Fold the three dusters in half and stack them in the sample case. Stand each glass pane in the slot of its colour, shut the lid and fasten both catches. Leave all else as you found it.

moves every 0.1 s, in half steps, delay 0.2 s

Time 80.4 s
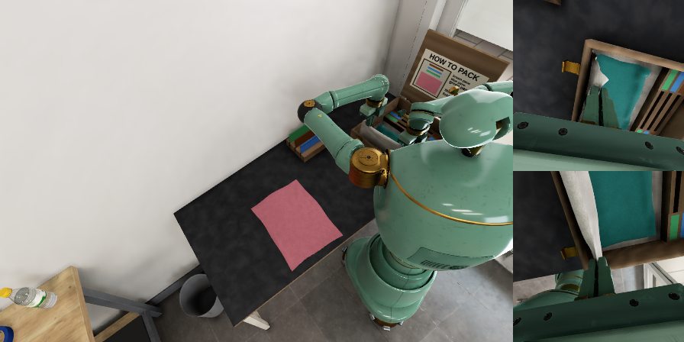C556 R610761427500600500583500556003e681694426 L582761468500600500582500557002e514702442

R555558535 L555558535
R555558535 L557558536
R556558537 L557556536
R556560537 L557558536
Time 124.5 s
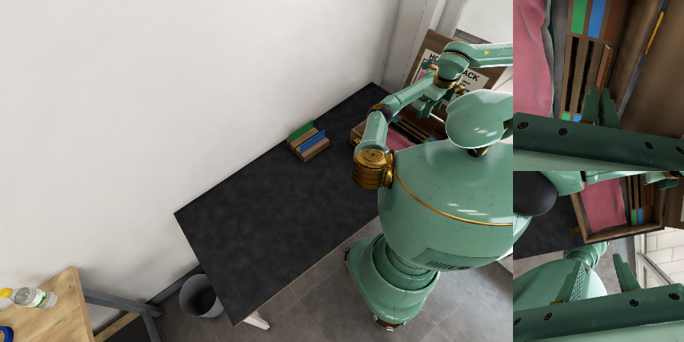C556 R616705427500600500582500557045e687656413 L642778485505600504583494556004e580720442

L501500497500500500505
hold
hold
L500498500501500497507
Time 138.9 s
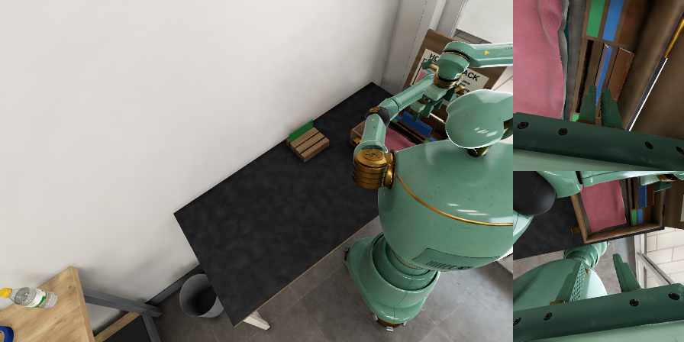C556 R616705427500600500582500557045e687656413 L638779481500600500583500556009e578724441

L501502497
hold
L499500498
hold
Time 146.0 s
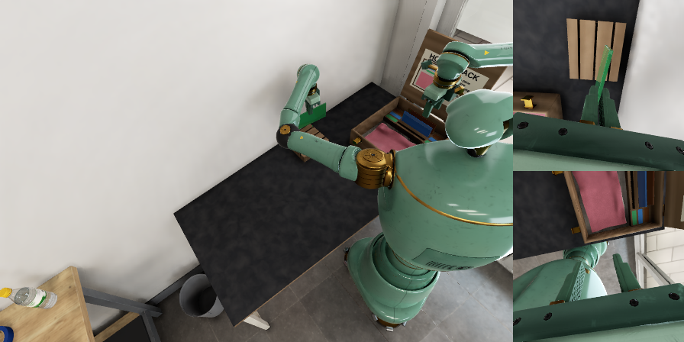C556 R616705427500600500582500557045e687656413 L519748486500600500462500592004e492705419

L604500493499538498500
L604500493502538499500
L602498494502536499500
L603498496499536498500
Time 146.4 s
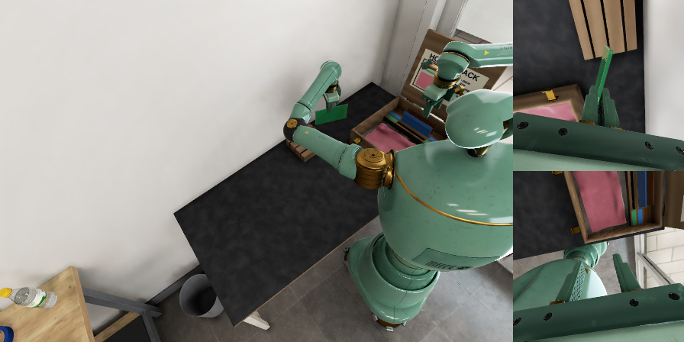C556 R616705427500600500582500557045e687656413 L541749486500600500488500599004e499707427

L603498496499536498500
L604500493500538500500
L604498493502538499500
L604498493502536499500
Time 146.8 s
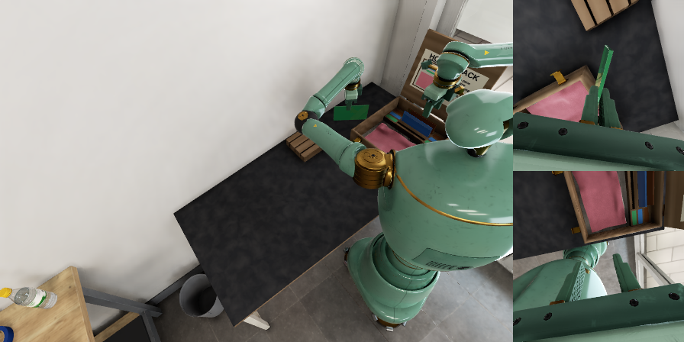C556 R616705427500600500582500557045e687656413 L562749485500600500515500599004e510709436

L602498494502536499500
L602498494499536498500
L602498494499536498500e585512524
L602498494502538499500
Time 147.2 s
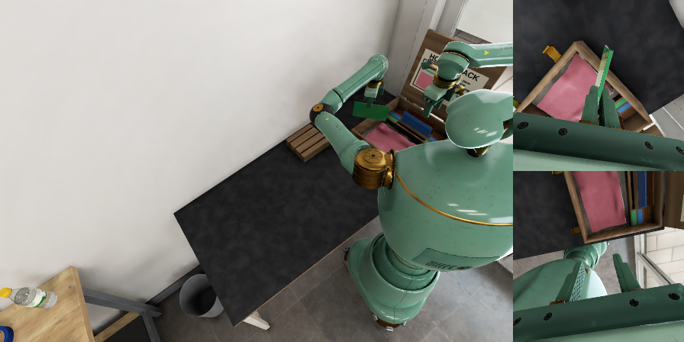C556 R616705427500600500582500557045e687656413 L585749485500600500542500591004e525710444

L602500494502538499500
L602498494502536499500
L602498494502536499500
L596500486502532499500
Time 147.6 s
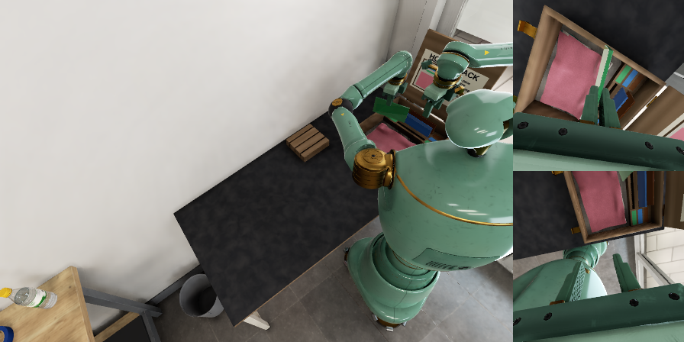C556 R616705427500600500582500557045e687656413 L606749484500600500565500576004e544711448

L591506477501528497500
L572516470501520497500
L552526468499512498500
L532542475e525536487
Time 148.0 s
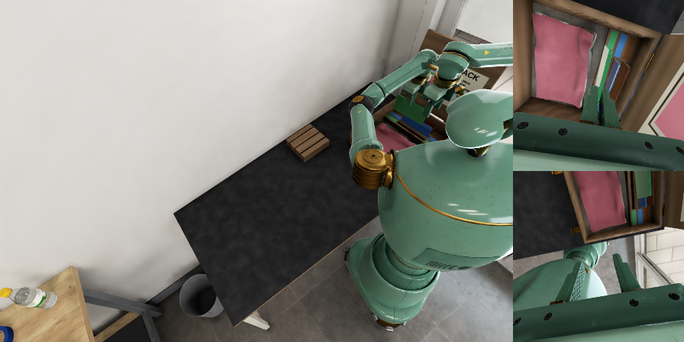C556 R616705427500600500582500557045e687656413 L626750481500600500580500560004e563712448

L516552482
L505554491
L501546497
L499534498
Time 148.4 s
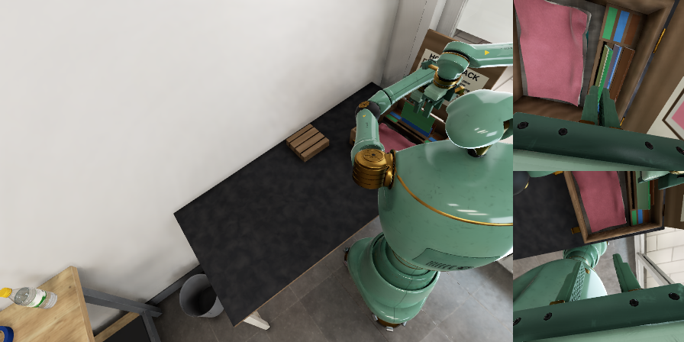C556 R616705427500600500582500557045e687656413 L633760477501600500582500557004e569718446

L499522498
hold
hold
hold
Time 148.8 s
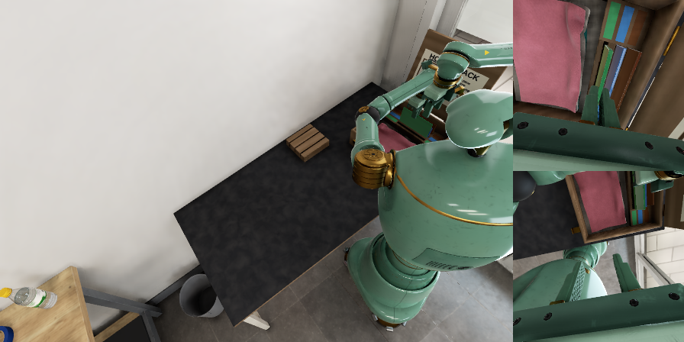C556 R616705427500600500582500557045e687656413 L633767477501600500582500557004e569723444

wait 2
L498500501499500498500
L497502503496500495500
L498504505491500495500
L498504505491500495500
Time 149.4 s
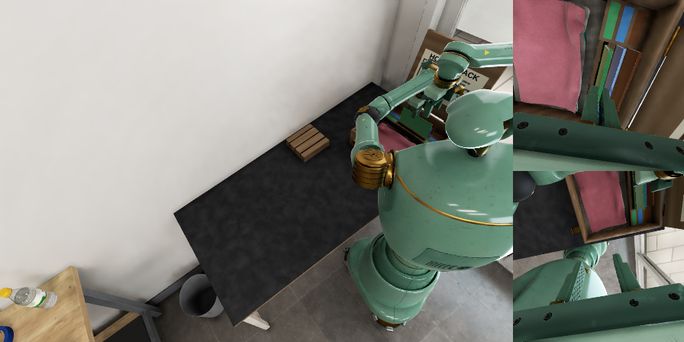C556 R616705427500600500582500557045e687656413 L632767477501600499582499557004e569724444

L499504503494500496500
L498506501497500497500
L498506501
L498508501
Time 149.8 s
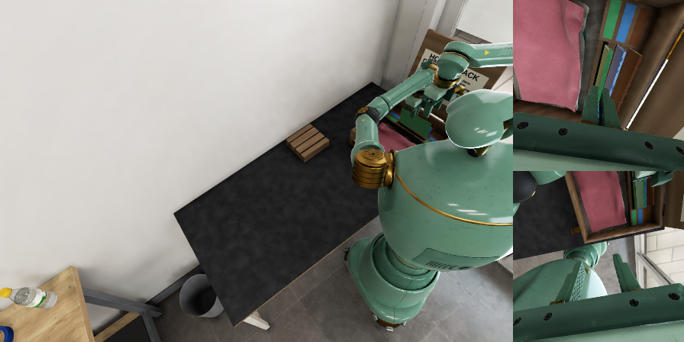C556 R616705427500600500582500557045e687656413 L632768478505600494582500557004e569724444

L497506503
L496504506
L496504506
L497506503
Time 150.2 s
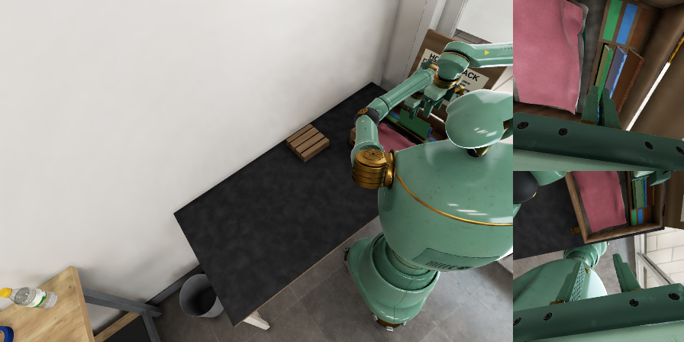C556 R616705427500600500582500557045e687656413 L631770479505600494582500557004e569725443

L496508502
L496512502
L498512501
L498512501
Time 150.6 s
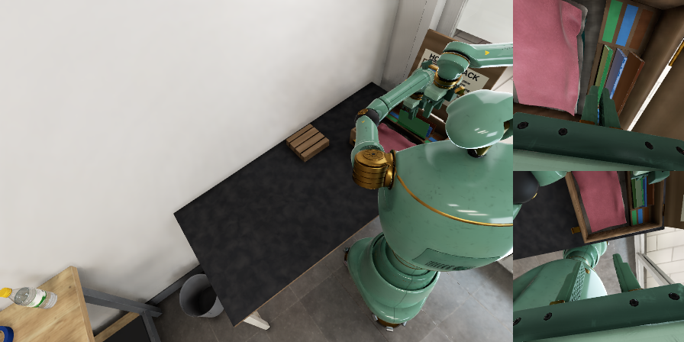C556 R616705427500600500582500557045e687656413 L631772479506600493582499557004e569726443

L500510500503500503500
L502508499506500504500
L501508497506500504500
L501508497505500502500
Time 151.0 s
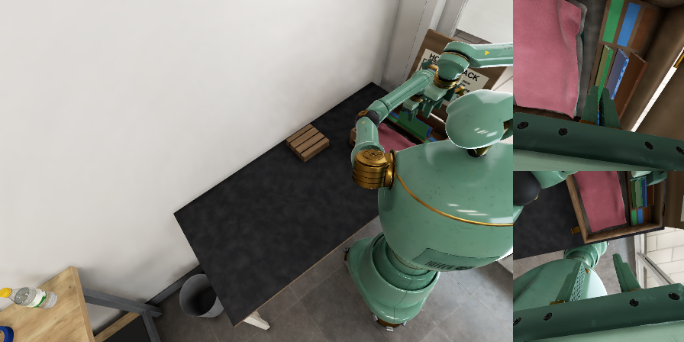C556 R616705427500600500582500557045e687656413 L631774479505600493582500557004e569727443

L501510497505500502500
L502510495505500502500
L502508495503500503500
L502508495503500503500
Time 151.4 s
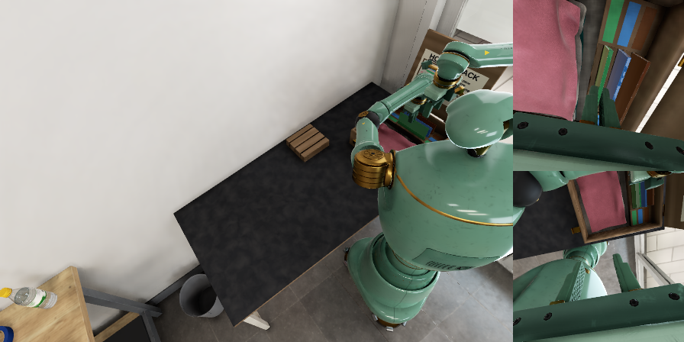C556 R616705427500600500582500557045e687656413 L632776479502600497583500556004e570728442

L503506497503500503500
L502504495503500501500
L503502497
hold
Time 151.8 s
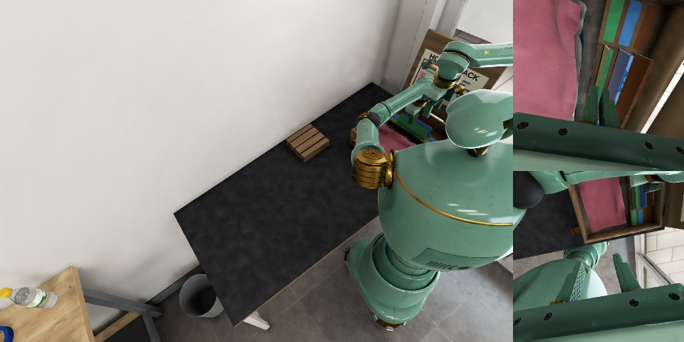C556 R616705427500600500582500557045e687656413 L632778478500600500583500556004e570729441

hold
L500500500500500500510
L500500500500500500505
hold
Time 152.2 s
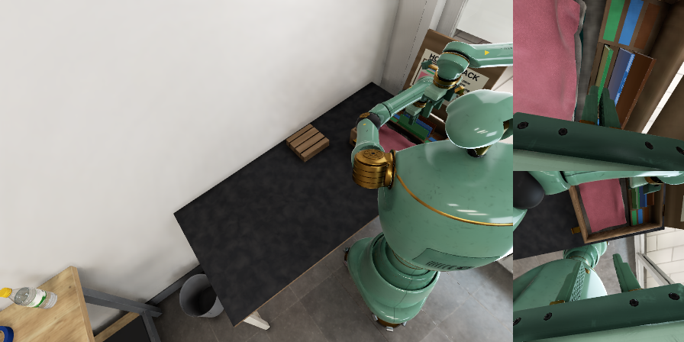C556 R616705427500600500582500557045e687656413 L632779478500600500583500556004e571730441

L499498498
L499498498502500499507
hold
L499498498
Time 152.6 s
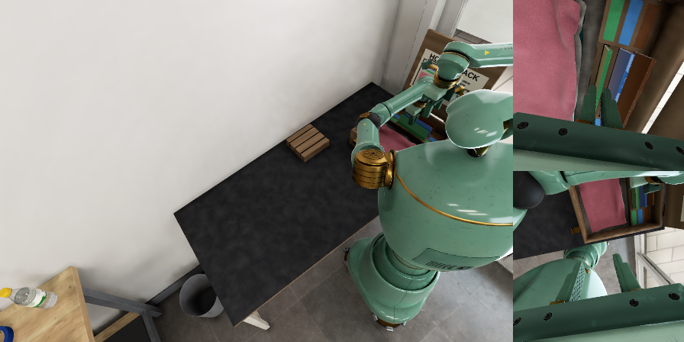C556 R616705427500600500582500557045e687656413 L632779478500600500583500556011e571730441

L500490500
L500478500500500500506
L499460498
L497442497
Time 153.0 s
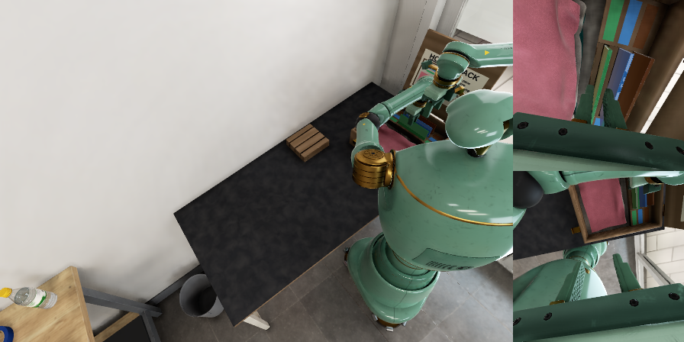C556 R616705427500600500582500557045e687656413 L632777478500600501583499556022e570729441

L492420497498498501500
L488406497
L481394496
L475394493
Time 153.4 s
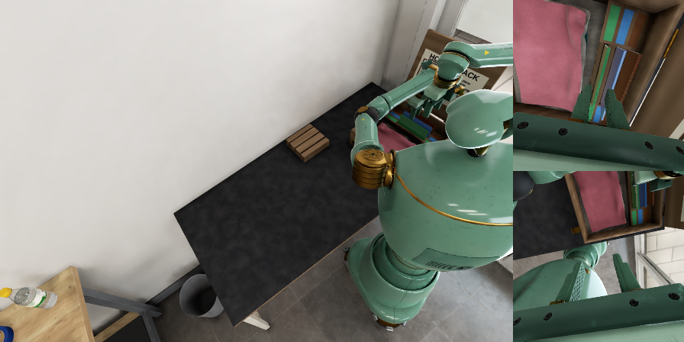C556 R616705427500600500582500557045e687656413 L631764477500600501582499557022e569723444

L467398490
L458406488
L440420483
L426436480
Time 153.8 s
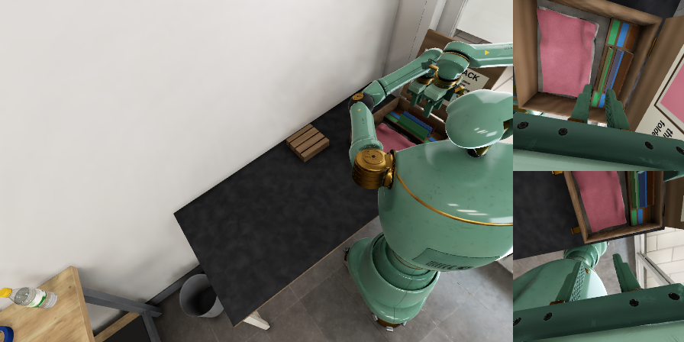C556 R616705427500600500582500557045e687656413 L626742476501600501582499557022e563709449

L420454478e423472499
L423468479e423478495
L441478485e440476494
L462488488e460474494
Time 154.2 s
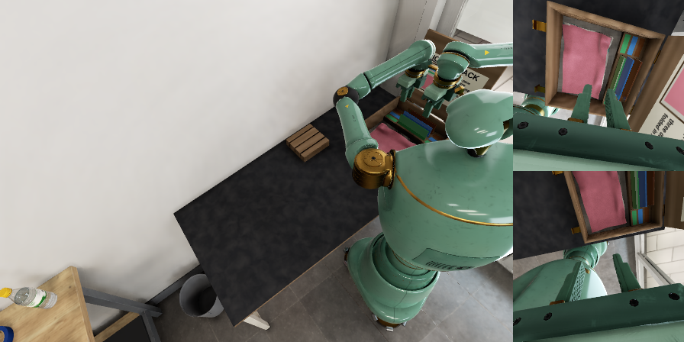C556 R616705427500600500582500557045e687656413 L611730471501600501582499557022e548699450

L484492494e481482496
hold
hold
hold
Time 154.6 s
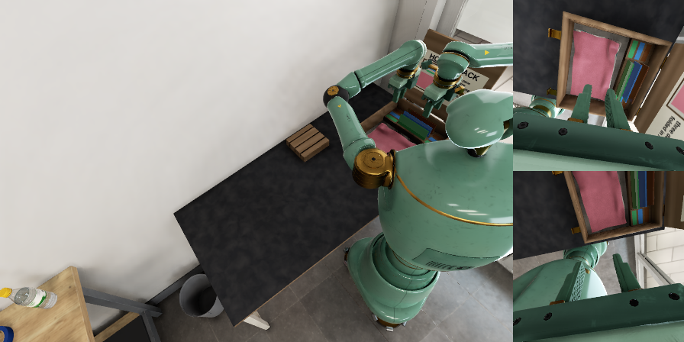C556 R616705427500600500582500557045e687656413 L604727469501600500582499557022e539694448

L499500498 B498501499
B493505497
B486511495
B478517492
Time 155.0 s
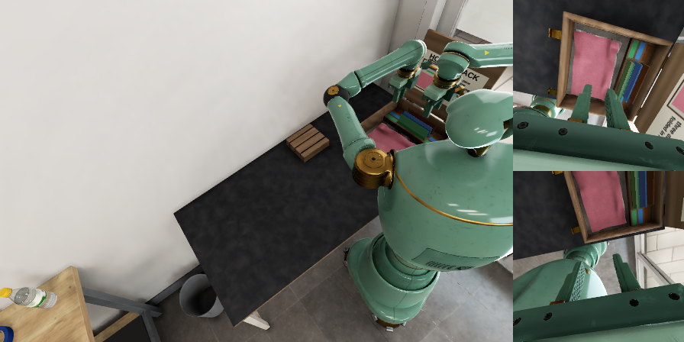C556 R616705426500600499582500557045e687656413 L604728469500600500582500557022e539694448

B471522489
B466527487
L499498498 B463530486
B461531485
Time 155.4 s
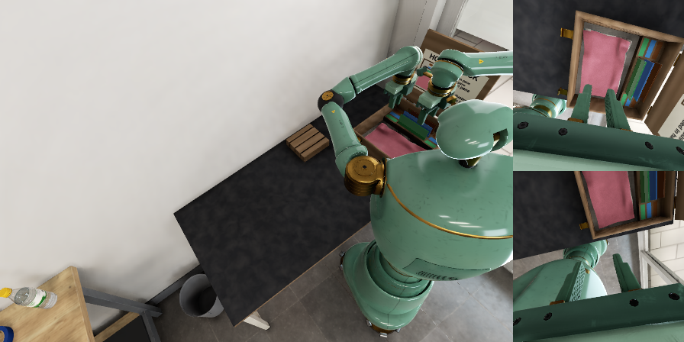C556 R609705418500600499584500555045e680656404 L598728460500600500584500555022e533694442

B460531485
B461530485
B464528486
B469524488
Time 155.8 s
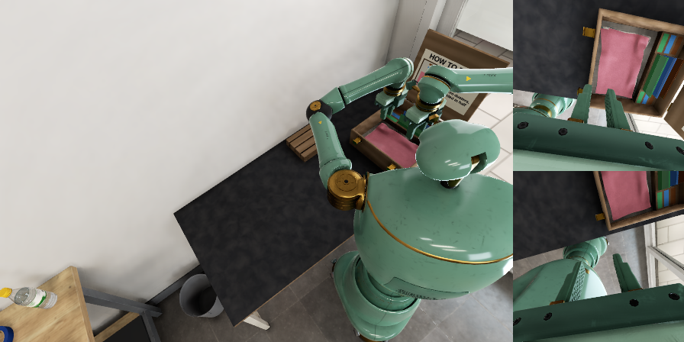C556 R596705404500600500586500551045e667656388 L587728447500600500586500551022e521694432

B474520490
B481514493
B489508496
hold
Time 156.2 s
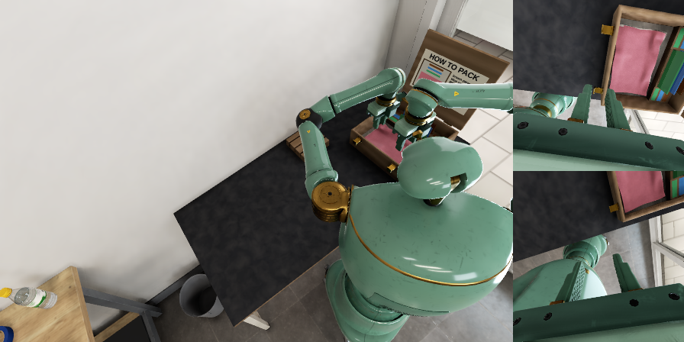C556 R586705394500600500588500548045e656656374 L578727438501600500588499548022e512694424

hold
hold
hold
hold
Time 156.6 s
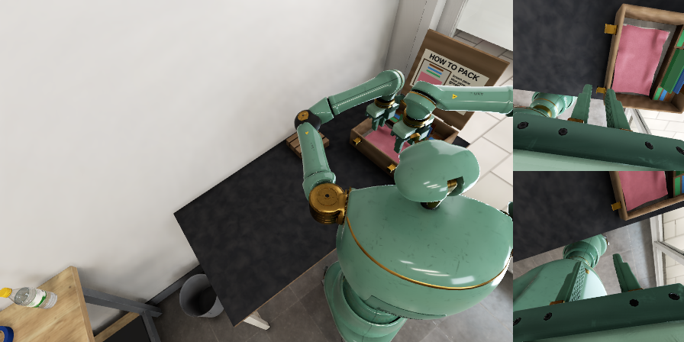C556 R585705393500600500588500548045e654656372 L577728437500600500588500548022e510694423

hold
hold
R511500504501500502500
R522502510503500503500
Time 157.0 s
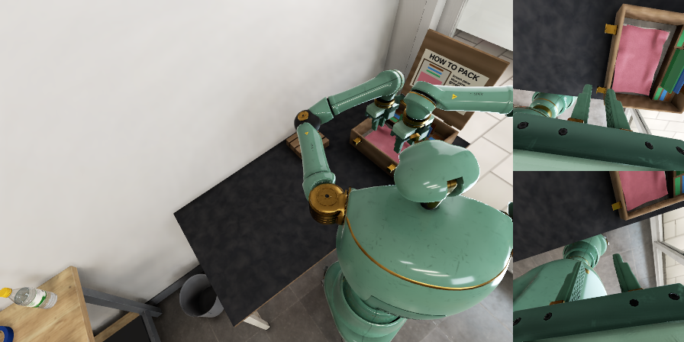C556 R585705393500600500588500548045e654656372 L577727437500600500588500548022e510694423

R542506521507502506500
R561510530510502507500
R578512538513502510500
R589514542514502511503
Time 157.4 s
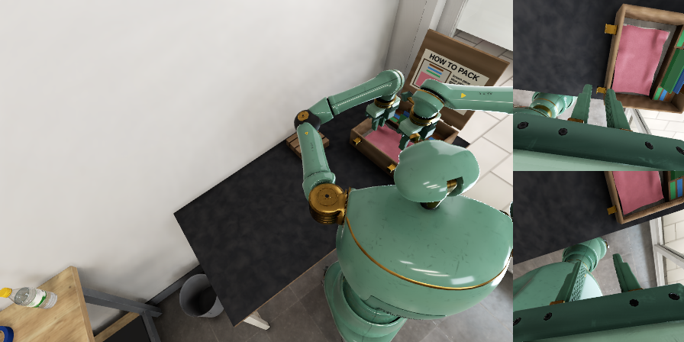C556 R591706396497600503588501547045e659658371 L577727437501600500588500548022e510694423

R592514544514504511500
R593514546515504509500
R590512545515504509500
R590512545516502511500
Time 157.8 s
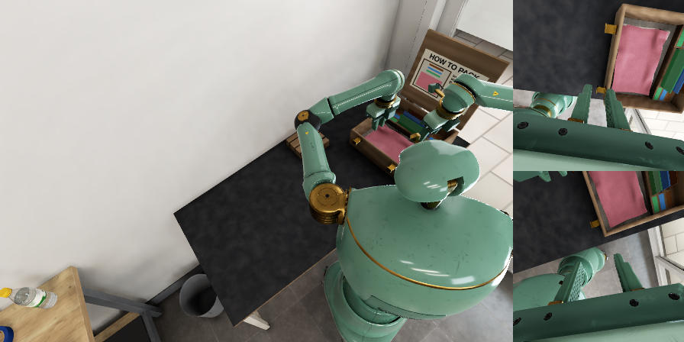C556 R610709406489598513589504545048e676664364 L577727437501600500588500548022e510694423

R593512546516502511500
R593514546516504511500
R590514545514504511500
R593512546516504511503
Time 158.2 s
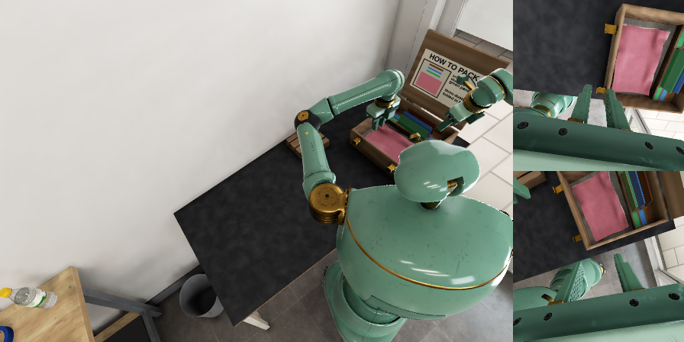C556 R629712417481595524589506544048e690672355 L577727437500600500588500548022e510694423

R593512546516504511500
R592512544516504511500
R590512545516504511500
R589508548516504511500
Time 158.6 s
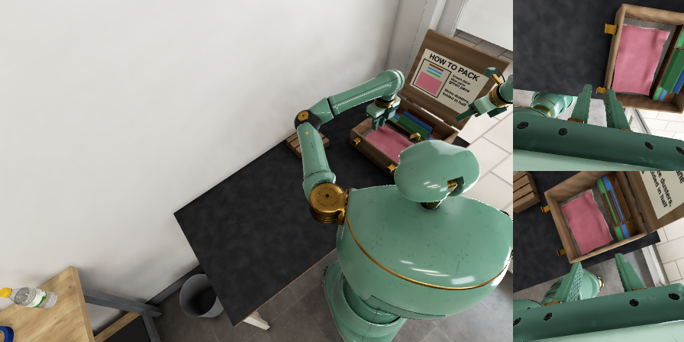C556 R649715427474590534590510543051e698680347 L577727437500600500588500548022e510694423

R587502553516504511500
R587494558516504512500
R580486563518504512500
R573478566518504512500
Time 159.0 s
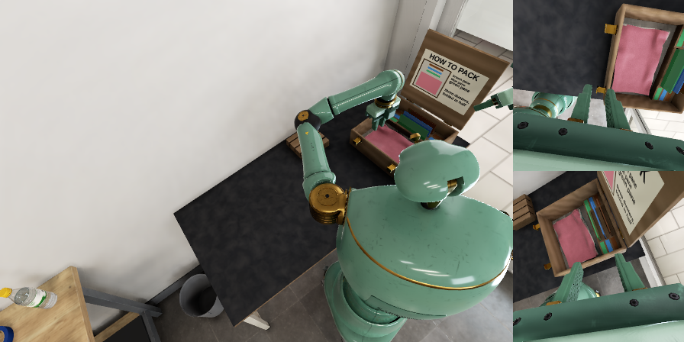C556 R668717438467583544590513542051e701686344 L577727437500600500588500548022e510694423

R563474564516504511500
R556476556515504509500
R538480540512502508500
R523486527509502505500
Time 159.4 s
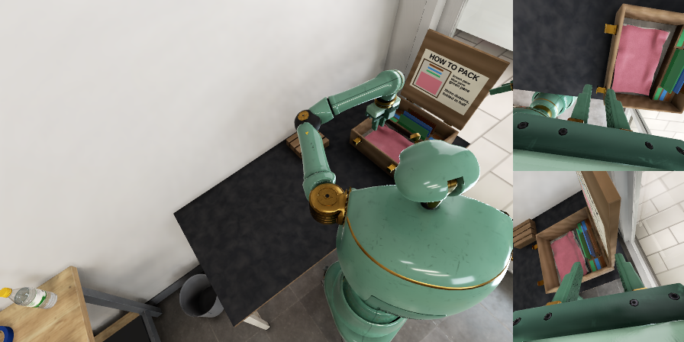C556 R683713451461575554590516541051e698689350 L577727437500600500588500548022e510694423

R508492514
hold
hold
hold
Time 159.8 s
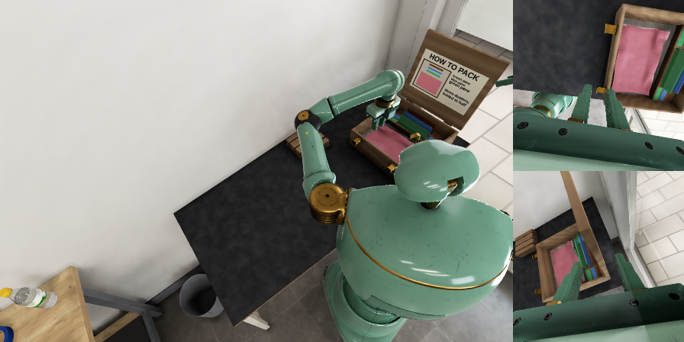C556 R688711457460571558590517541051e694689356 L577727437500600500588500548022e510694423

hold
hold
R497498499
R497498497
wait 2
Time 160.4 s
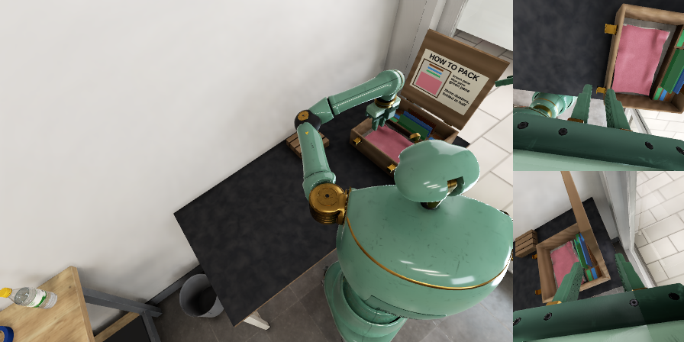C556 R687711457460571558590517541051e694689356 L577727437500600500588500548022e510694423

hold
R495504504
R491512510
R485522520
R481530526500500500477
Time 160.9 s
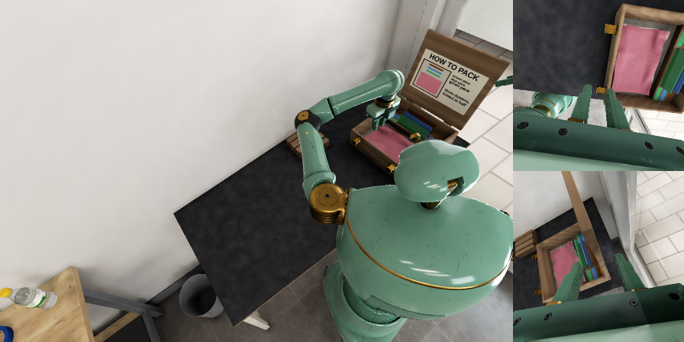C556 R687711457460571558590517541051e694689356 L577727437500600500588500548022e510694423

R480530524
R482526519500500500485
R484514509502498499500
R487504499505496496500
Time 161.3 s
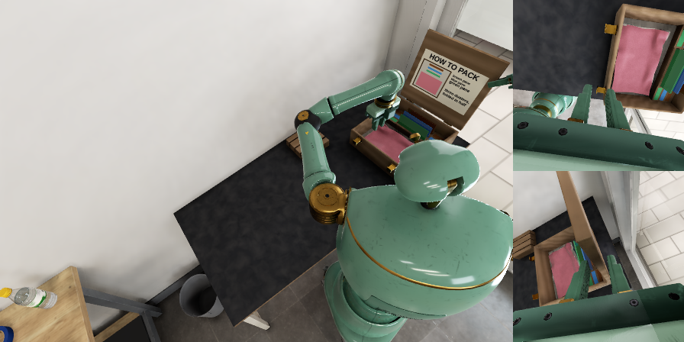C556 R683717462460571558590517541028e691691360 L577728437500600500588500548022e510694423

R480498489507488490500
R472496482509482485500
R462496478513476481500
R457496473514474478504
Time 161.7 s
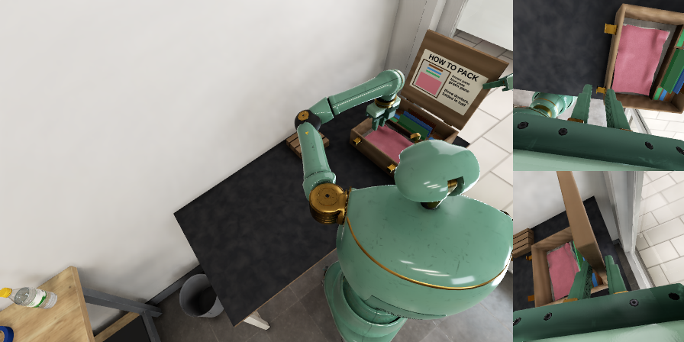C556 R680719462460571558588513545022e692693359 L577727437500600500588500548022e510694423

R455498472514474478500
R455498472514474478504
R452502471513472479500
R452504471513472479503
